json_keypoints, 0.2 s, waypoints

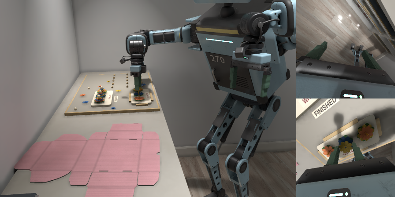R 491 -242 77, -1 0 -100, -71 -70 0, 40. L 450 394 214, 0 0 -100, 0 -100 0, 110. Base. Camera 1199 937 491, -51 -79 -33, -83 55 -2
{"right": {"points": [491.8, -242.9, 196.9, 512.4, -221.2, 76.8, 469.7, -263.5, 76.9]}, "left": {"points": [450.1, 394.3, 334.1, 450.1, 329.3, 214.1, 450.1, 459.3, 214.1]}, "base": [0.0, 0.0, 0.000]}

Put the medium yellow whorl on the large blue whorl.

{"right": {"points": [491.8, -243.0, 185.9, 511.1, -222.6, 65.8, 471.1, -262.1, 65.9]}, "left": {"points": [450.0, 394.2, 334.2, 450.0, 329.2, 214.1, 450.0, 459.2, 214.2]}, "base": [-0.1, -0.1, 0.000]}
